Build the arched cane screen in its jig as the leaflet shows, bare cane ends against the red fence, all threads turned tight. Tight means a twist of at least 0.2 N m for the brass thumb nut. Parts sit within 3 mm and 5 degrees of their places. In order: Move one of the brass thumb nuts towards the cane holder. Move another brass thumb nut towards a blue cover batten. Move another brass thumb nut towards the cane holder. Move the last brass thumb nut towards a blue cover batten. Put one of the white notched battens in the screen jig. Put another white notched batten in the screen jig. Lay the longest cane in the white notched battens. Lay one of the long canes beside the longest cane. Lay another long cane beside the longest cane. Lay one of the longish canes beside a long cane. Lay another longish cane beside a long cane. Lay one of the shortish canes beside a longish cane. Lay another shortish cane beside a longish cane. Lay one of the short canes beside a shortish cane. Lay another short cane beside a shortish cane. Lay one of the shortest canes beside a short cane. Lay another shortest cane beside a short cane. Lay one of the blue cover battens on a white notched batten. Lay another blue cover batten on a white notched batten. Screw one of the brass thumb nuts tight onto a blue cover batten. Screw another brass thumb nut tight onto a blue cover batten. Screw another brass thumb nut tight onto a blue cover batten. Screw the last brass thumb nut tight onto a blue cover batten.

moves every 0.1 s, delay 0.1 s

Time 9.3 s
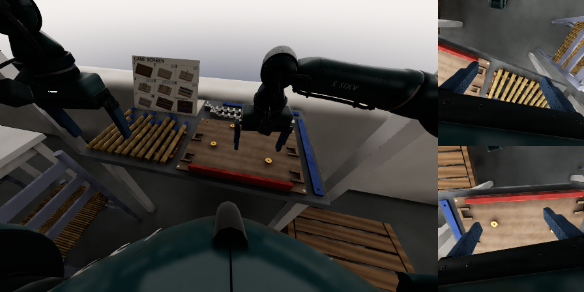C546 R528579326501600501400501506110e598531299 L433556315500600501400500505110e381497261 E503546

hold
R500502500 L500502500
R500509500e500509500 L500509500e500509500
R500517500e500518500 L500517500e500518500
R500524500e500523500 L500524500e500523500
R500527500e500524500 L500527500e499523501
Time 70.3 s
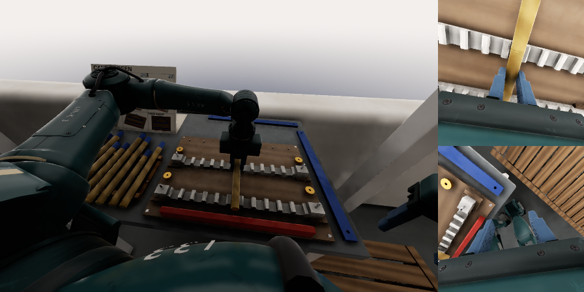C542 R585575272500600501569501427061e633535215 L515594330500600500599500487020e440532334 E522542

L500514499
L500511499
L500508498
L500505497
L500502496
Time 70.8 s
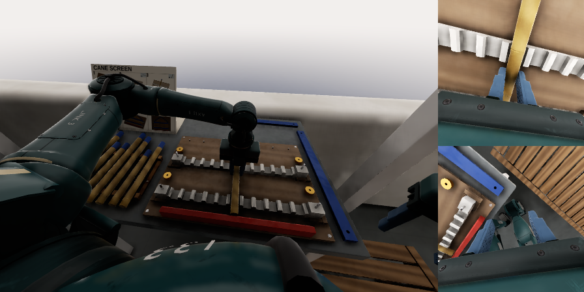C542 R585575272500600501569501427061e633535215 L515600329500600500599500487020e441536334 E522542

hold
L500500498500500500510
L500500499500500500507
hold
hold
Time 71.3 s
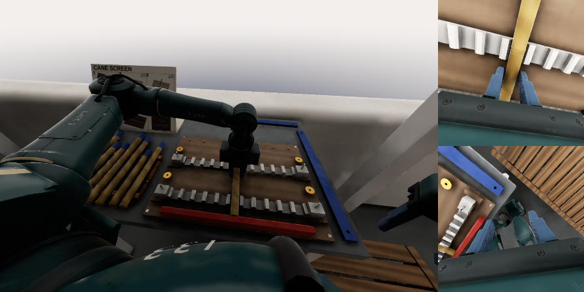C542 R585575272500600501569501427061e633535215 L515600328500600500599500487027e441536334 E522542

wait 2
L499494500
L499486500
L496474501
L488466501
L468472504
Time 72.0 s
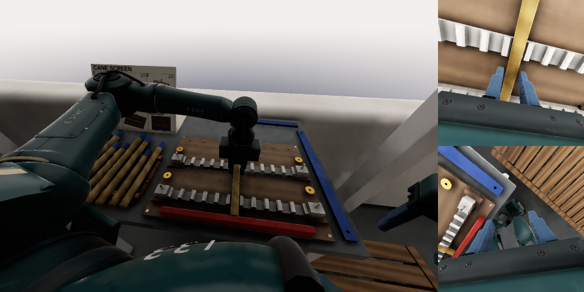C542 R585575272500600501569501427061e633535215 L514593328500600500599500487027e438531333 E522542

L449484506
L438494507e438497480
L435498507
L435500506500500501500
L435501506
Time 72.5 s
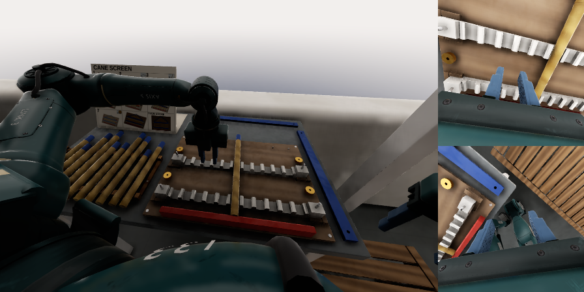C542 R585574272500600501569501427061e633534215 L486586332501600500599499487027e407531322 E522542

L435500507
L435500507
L435500507
L436501507
L436500507
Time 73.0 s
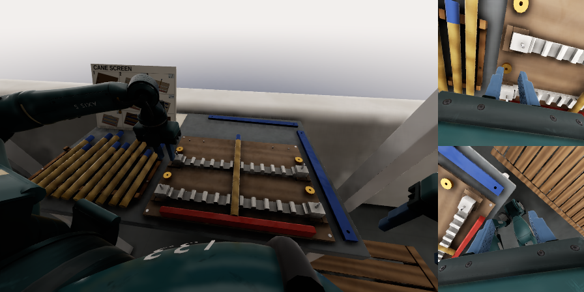C542 R585574272500600501569501427061e633534215 L451586335501600500599499487027e383537298 E522542

L435500507
L435500508
L437500507e488510463
L444502506500499501500e492510471
L454504505
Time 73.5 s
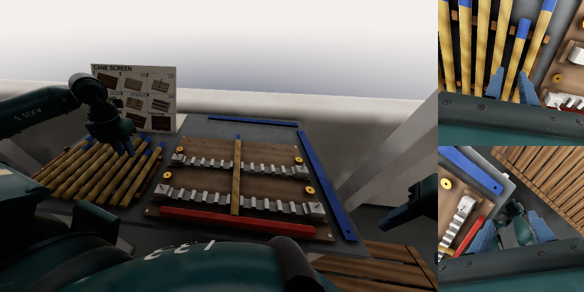C542 R585574272500600501569501427061e633534215 L418586339500600500599500487027e374542277 E522542

L469506504
L483506502
L493504501
hold
hold
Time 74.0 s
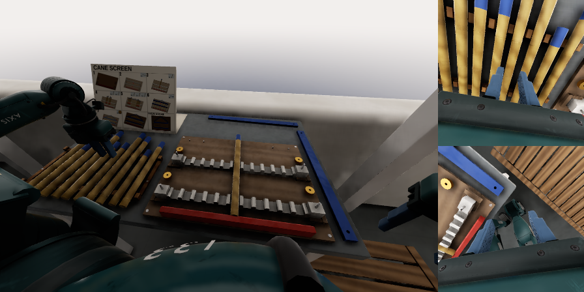C542 R585574272500600501569501427061e633534215 L406589340500600500599500488027e373543273 E522542

L500500500
L500501500
L501505501
L501510501
L502517501500501500500
L502523501
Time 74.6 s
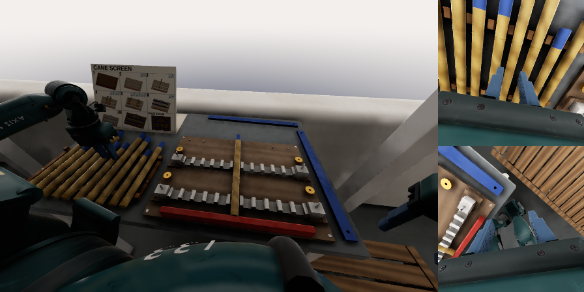C542 R585574272500600501569501427061e633534215 L406593340499600500599501487027e373543273 E522542

L502524501
L501522501
L500518500500500499500
L500513500
L500507499
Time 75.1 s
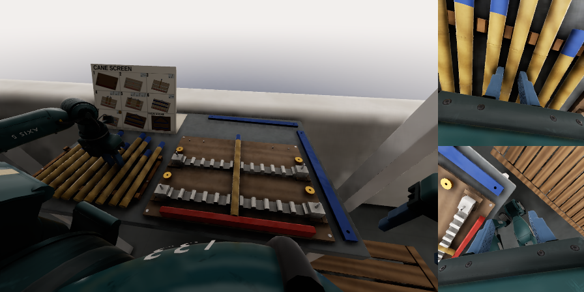C542 R585574272500600501569501427061e633534215 L407603341500600500599500487027e373542273 E522542

L500502500
hold
L500499500500500500473
hold
L500500500
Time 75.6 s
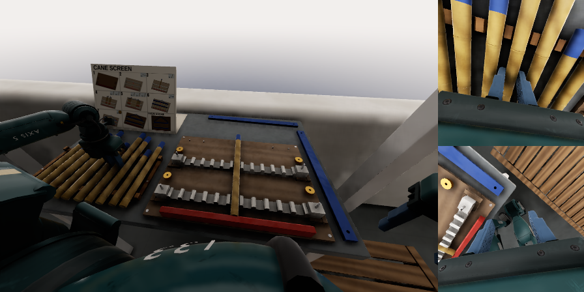C542 R585574272500600501569501427061e633534215 L407604341500600500599500487020e373542273 E522542

hold
hold
hold
L500494500
L500485500
L502472500
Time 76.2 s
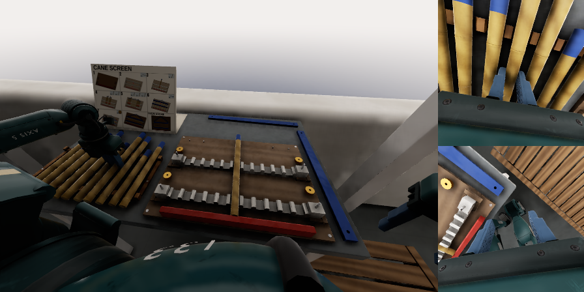C542 R585574272500600501569501427061e633534215 L407601341500600500599500487020e373542273 E522542

L507462500e501503503
L524462498
L543468496
L557482494
L563494494
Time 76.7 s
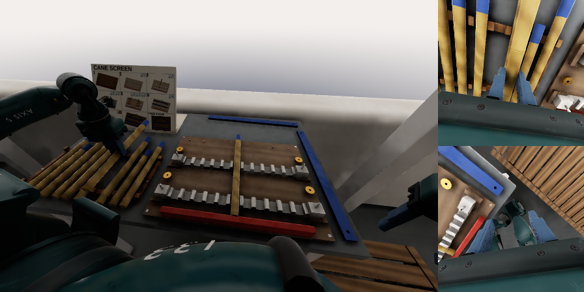C542 R585575272500600501569501427061e633534215 L423585339500600500599500487020e375541282 E522542

L565501494499500500500
L565501494
L566501493
L566500493e535487548
L565500493e541486547
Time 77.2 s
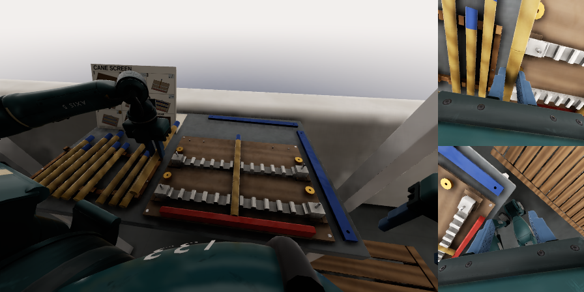C542 R585574272500600501569501427061e633534215 L457585335499600499599501487020e389535306 E522542

L565500494e548485545
L566501494
L566500494
L565500494
L565500494
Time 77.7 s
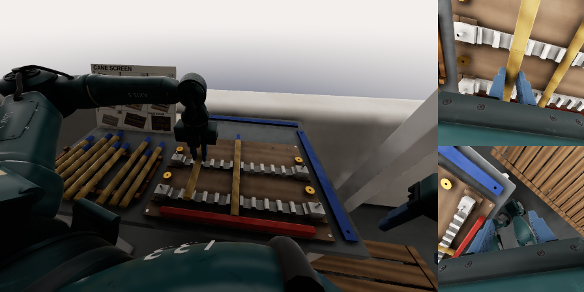C542 R585574272500600501569501427061e633534215 L492585332499600499599501487020e417529327 E522542

L566501494
L564503495
L554510496501500500500
L541518497e541505504
L524519499e525504501
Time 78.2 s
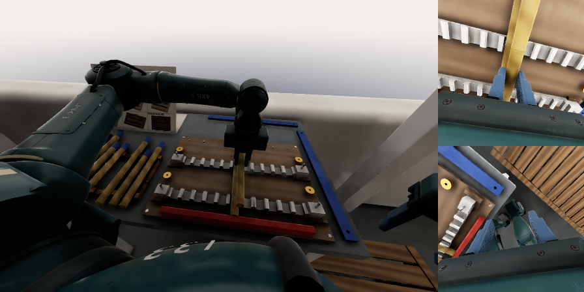C542 R585574272500600501569501427061e632534215 L520588329499600500599501487020e443529334 E522542

L510515500e508507501
L502508501e500506501
Le500500500
hold
L500500501
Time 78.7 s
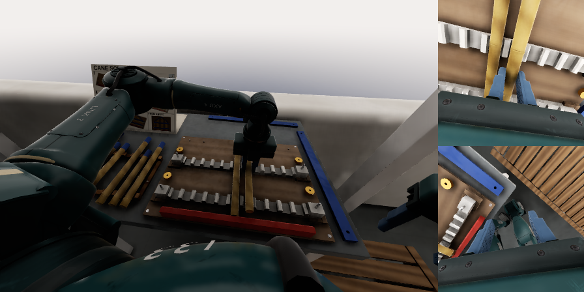C542 R585574272500600501569501427061e633534215 L525593328499600500599501487020e450531334 E522542

L500500501
L499504500500500499500
L499508500
L499512500
L500514500
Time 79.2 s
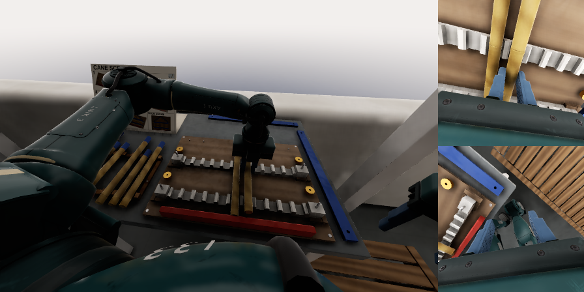C542 R585574272500600501569501427061e633534215 L524596329500600500599500487020e450533334 E522542

L500512499
L500508498
L500504497
L500502496
L500500497
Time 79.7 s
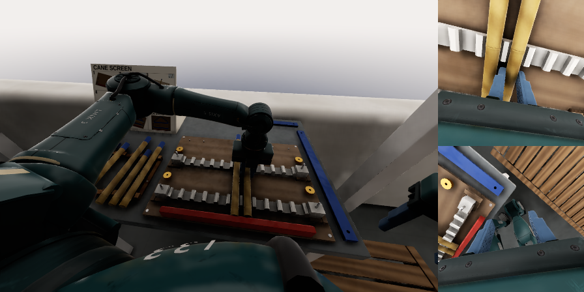C542 R585574272500600501569501427061e633534215 L524600328500600500599500487020e450535334 E522542

L499500498500500500510
L499500499500500500507
L500500499
hold
hold
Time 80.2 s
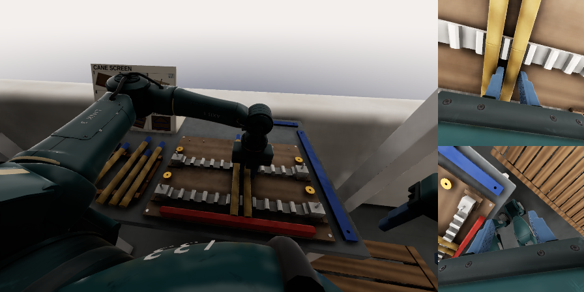C542 R585574272500600501569501427061e633534215 L524600327500600500599500487027e450535335 E522542

hold
L500493500
L499485501
L493472502
L484465502
L464473504
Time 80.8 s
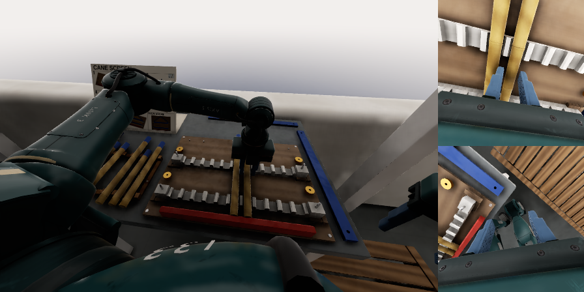C542 R585574272500600501569501427061e633534215 L522592327500600500599500487027e446530334 E522542

L444487506
L433497508
L432500508
L432500507
L432500507e438505466
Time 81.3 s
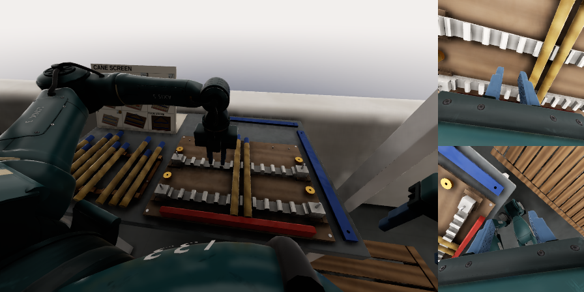C542 R585574272500600501569501427061e633534215 L492586331501600500599499487027e413531325 E522542

L432501508e441506460
L432501508e446509455
L431501508499499501500
L432500508
L432499508
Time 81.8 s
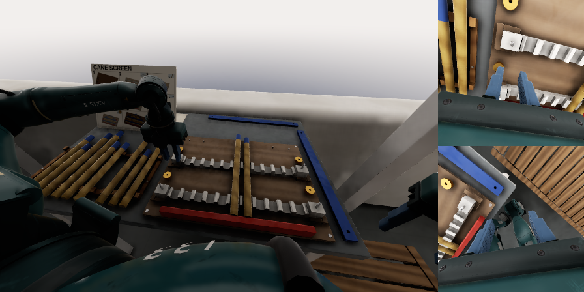C542 R585574272500600501569501427061e633534215 L456586335501600500599499488027e385536301 E522542

L432500508
L432500508
L432500508
L432500508
L432500508e492508469
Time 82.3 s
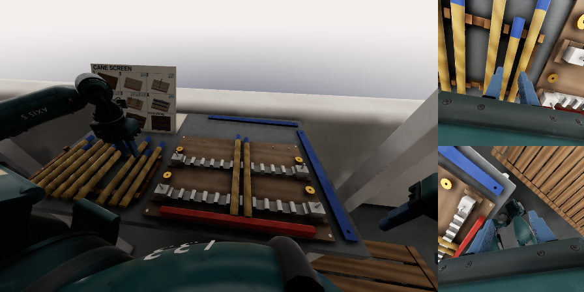C542 R585574272500600501569501427061e633534215 L420586339501600500599499488027e374541278 E522542

L432500508e495507477
L433501508e497506483
L439502507e498503489
L449504507e499501494
L466506505e500501499
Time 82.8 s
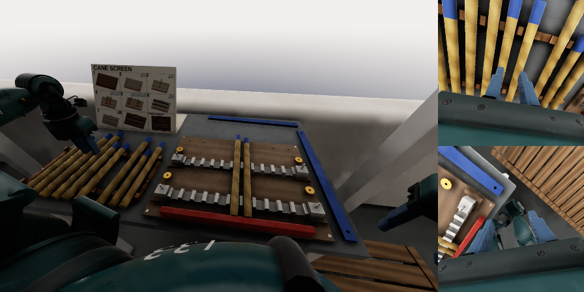C542 R585574272500600501569501427061e633534215 L386587342501600499599499488027e372544269 E522542

L480507504
L491504502
hold
hold
hold
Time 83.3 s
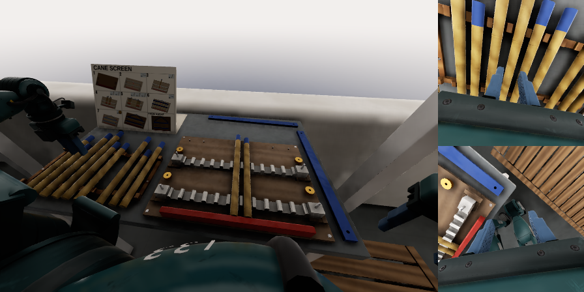C542 R585575272500600501569501427061e633535215 L378589343500600499599500488027e372544269 E522542

hold
L501505501
L501511501
L501518502
L501523502501501500500
L501523501
